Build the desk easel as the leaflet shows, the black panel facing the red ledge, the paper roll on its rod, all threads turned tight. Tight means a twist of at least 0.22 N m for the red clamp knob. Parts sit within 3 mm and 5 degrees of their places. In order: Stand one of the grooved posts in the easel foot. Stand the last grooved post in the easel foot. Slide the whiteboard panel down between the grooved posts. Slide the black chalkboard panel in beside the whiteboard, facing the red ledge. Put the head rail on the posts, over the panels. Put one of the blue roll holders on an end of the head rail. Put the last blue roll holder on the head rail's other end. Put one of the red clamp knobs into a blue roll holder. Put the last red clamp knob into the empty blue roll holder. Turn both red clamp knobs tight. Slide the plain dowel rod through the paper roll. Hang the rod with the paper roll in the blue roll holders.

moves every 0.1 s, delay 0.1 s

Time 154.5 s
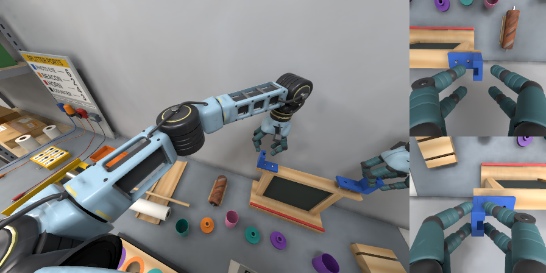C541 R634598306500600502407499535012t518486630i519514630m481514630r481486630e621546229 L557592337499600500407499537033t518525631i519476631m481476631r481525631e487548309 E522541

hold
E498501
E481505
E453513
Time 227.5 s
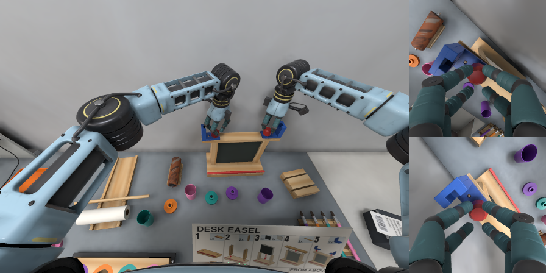C548 R570601353505600500447503416012t519486631i519514631m481514631r481486631e603546285 L512601351495600508568498573012t518514631i519486631m481486631r481514631e453549301 E500548

R499499499498455500500 L498500499504419494500e502506499
R499499499498455500500 L499500499504419494500
R499499499498456500500 L499500498504419494500
R499500498498456500500 L499500498505419494500
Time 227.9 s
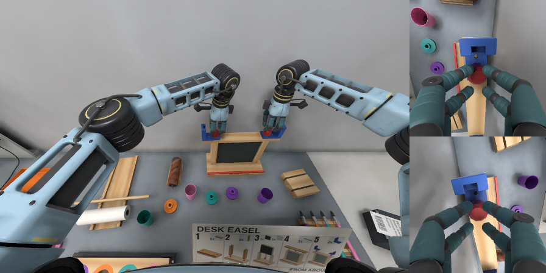C548 R570601353505600500487501401012t519486631i519514631m481514631r481486631e603546285 L512602351495600508497492600012t518514631i519486631m481486631r481514631e453550301 E500548

R499500498498456500500 L499499498505419494500
R499499499498456500500 L499499499505419493500
R499499499498456499500 L499499499504419493500
R499499499498455499500 L498500499504419493500
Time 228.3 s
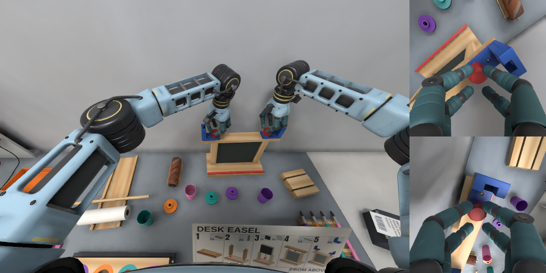C548 R570601353505600500535498406012t519486631i519514631m481514631r481486631e603547285 L512602351494600508420491559012t518514631i519486631m481486631r481514631e453551301 E500548

R499499499498457500500 L498500498504423494500
R499499499498469500500 L498499498503444496500
L499499498502468497500
hold
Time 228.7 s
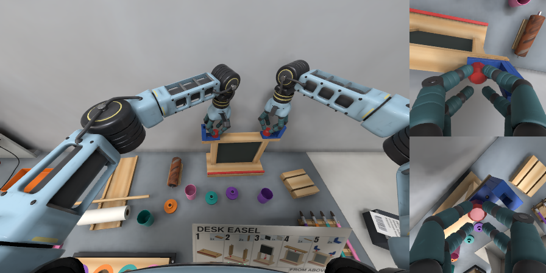C548 R570601353505600500575496434012t519486631i519514631m481514631r481486631e603547285 L512602351494600508403496476012t518514631i519486631m481486631r481514631e453551301 E500548

hold
R498499498
hold
R499500498t500505500i500495500m500495500r500506500 L499501499500500500500t500495500i500505500m500505500r500495500
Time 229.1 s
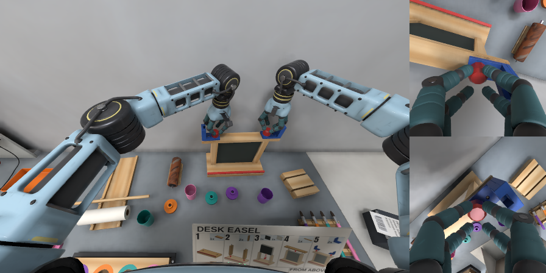C548 R570601353505600499577495436012t519486631i519514631m481514631r481486631e603547286 L512602351495600508405498470012t518514631i519486631m481486631r481514631e453551301 E500548

R499505499 L498506499
R500511499500502500500t500505500i500495500m500495500r500506500 L498511499500504501500t500495500i500506500m500506500r500495500
R500510499501513500500t500505500i500495500m500495500r500506500 L498510499499525502500t500495500i500506500m500506500r500495500
R499507499502526500500t500505500i500495500m500495500r500505500 L498506499497548504500t500495500i500505500m500503500r500495500
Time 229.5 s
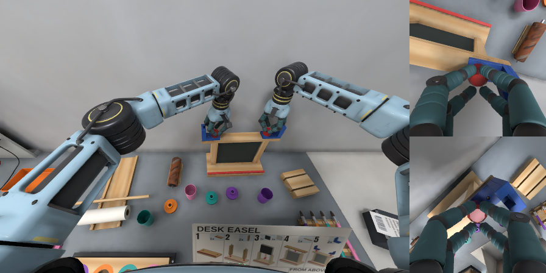C548 R570603353505600499576496435002t519491631i519509631m481509631r481491631e603548286 L512604351495600508404497472002t519509631i519491631m481491632r481510631e453552302 E500548

R500504499502537500500t500503499i500496499m500497499r500504498e499498500 L498505499496567505500t500497499i500505498m500505498r500495498
R500504499502542500500t499505497i500491496m500492496r500510495 L499505500496576506500t500493496i500512494m500512494r500488494
R500504500502545500500 L499505501496580506500t500489493i500519489m500519489r500481489
R500504500502545500500 L499504501496582507500t499486493i500521489m500521489r500478489
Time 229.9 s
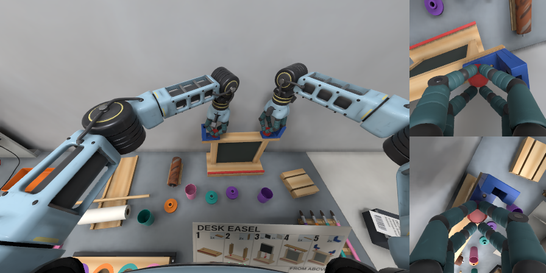C548 R570603354505600500546498411001t519491632i519508631m481508631r481491632e603547287 L512604352495600508409492540000t520509631i519492631m481493631r481510632e453552302 E500548

R500504500502545500500 L499504500496582507500
R500504500502545500500 L499504500496582507500
R500504500502545500500 L498504500495582507500
R500504500502545500500 L498504500495582508500
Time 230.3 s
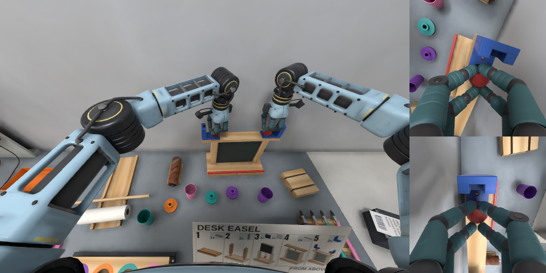C548 R570603354505600500499500400001t519491632i519508631m481507631r481491632e603547287 L512604352496600508475491596000t521508631i519493631m481495630r481510632e453551302 E500548

R500504500502545500500 L498503500496582508500
R500504500502545500500 L498503500496582507500
R500503500502546500500 L499503501496581507500
R500503500502546500500 L499503501496581507500
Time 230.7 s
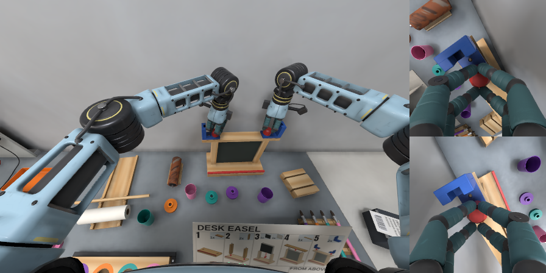C548 R570603354505600500452502412001t519491632i519508630m481507631r481490632e603547287 L512604352496600508560496580000t521507631i519492631m481497629r481509631e453551302 E500548

R500503500502545500500 L499503501497582507500
R500503500502545500500 L499503500497582507500
R500503500503545499500 L499503500497582507500
R500503500503545499500e499498501 L499503500497582507500
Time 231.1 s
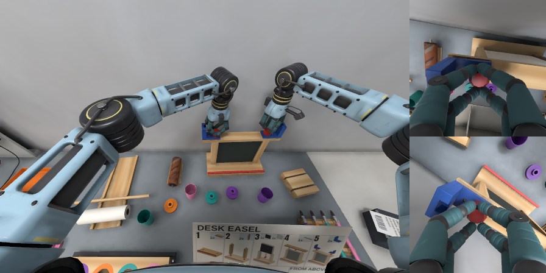C548 R570603354505600499416504446001t519490632i519508630m481507630r481490632e603547287 L512604352496600507600504504000t522506630i519492632m481496629r481509631e453550302 E500548

R500503499503545500500 L500503500496582507500
R500503499503545500500 L500503500496582507500
R500503499503545500500 L500503499496582507500
R500503500503545500500 L500504499496582507500
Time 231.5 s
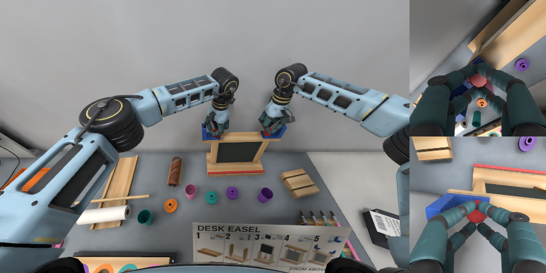C548 R570603354505600499401505486001t519490632i519508630m481507630r481490632e603547286 L512604352495600508573509432000t522506630i519491632m481496630r481508631e453550302 E500548

R500503500503545500500 L499504499496582507500
R501504500503545500500 L499504499495582508500
R501504499503545499500 L499504499495582508500
R501504499502543499500 L499505499496578508500
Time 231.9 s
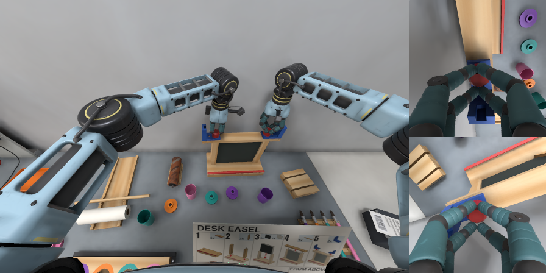C548 R570603354505600500408504540001t519490632i519508630m481507631r481490632e603547287 L512604352496600508481507402000t522505629i519491632m481496630r481507631e453550302 E500548

R500504499502532499500 L498505499497557506500
R500504500 L498505500
L498505500499514503500
hold
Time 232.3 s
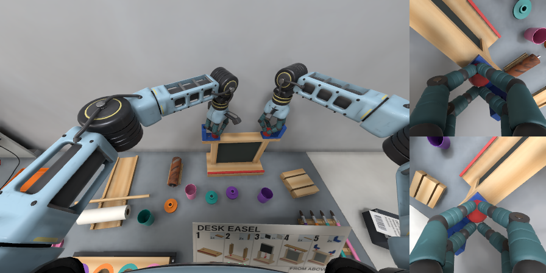C548 R570603354505600500426504567001t519490631i519508630m481507631r481490632e603547287 L512604352496600508430503429000t522505629i519491631m481496630r481508631e453550302 E500548

hold
hold
R500499500i500493498r500511495 L499500499t498490495m500516490r500481489
R500494500500498499500t499504498i500496499m500497498r500507496 L499495499501497502500t498494497i500515493m500511494r500487493
R500492500500488499500t499499499i500502500m500503499r500501498 L499493499502477500500t498502500i500504497m500499498r500498497
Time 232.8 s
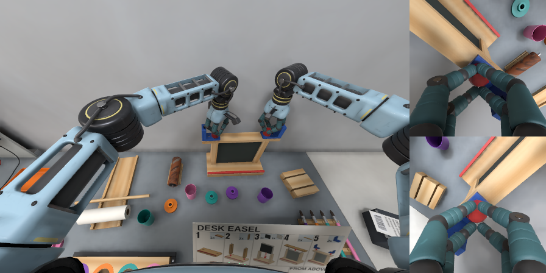C548 R570603354505600500427504568001t519490631i519508630m481507631r481490632e603547287 L512604352496600507428502431000t522505630i519491631m481496630r481508631e453550302 E500548

R499491499499475499500t499496500i500505501m500507501r500496499e498495501 L499492498503455498500t498508501i500495499m500491500r500505499
R499493497499466499500t500494500i500506501m500508501r500494500e498494501 L499492497504438496500t498509502i500494500m500489501r500506500
R498496496498461500500i500505501 L499494496504430495500t497507501i500492501m500492502r500506500
R499498498498460500500t500498500 L499498497504426495500t498503501i500496501m500496501r500503501
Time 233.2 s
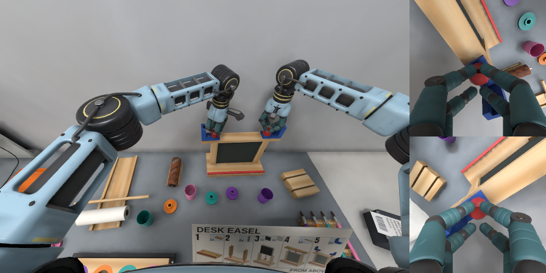C548 R570601353505600500414505552008t518488631i519511631m481511631r481489631e603546285 L512602351495600507459505409006t520512631i519489630m481490630r481511631e452548301 E500548

R499500499498459500500 L499500499504425495500t499500500i500499500r500501500
R499500500498459500500 L499501500504425494500
R499500499498459500500 L499501499505425494500
R499499498498459499500 L498500498505425494500
